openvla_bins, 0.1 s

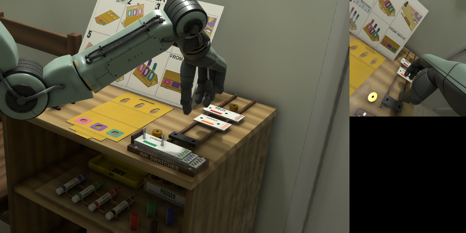R 49 -33 1121, -10 90 43, 55 -31 78, 50, tips 20 22 149, 31 90 150, 8 90 150, -14 49 80. Camera 537, 9 -90 -43

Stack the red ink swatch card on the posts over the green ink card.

138 123 141 128 129 129 111 128 128 128 128 128 128 128 128 128 128 128 128
